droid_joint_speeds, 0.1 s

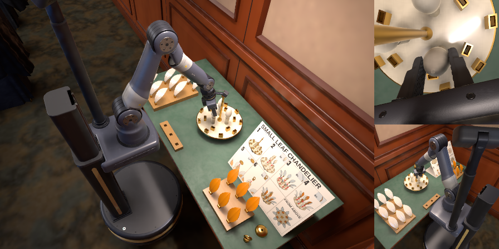R joints 5 36 104 -12 25 30, 503 -58 129, 26 -11 -96, -41 -91 0, 34. Torso joints 559. Base. Camera -55 -752 1096, 31 55 -78, 88 -48 1

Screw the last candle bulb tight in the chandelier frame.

[-0.20, 0.09, -0.18, -0.61, 0.43, 2.09, 0.82, 0.000, 0.000, 0.000, 0.00]
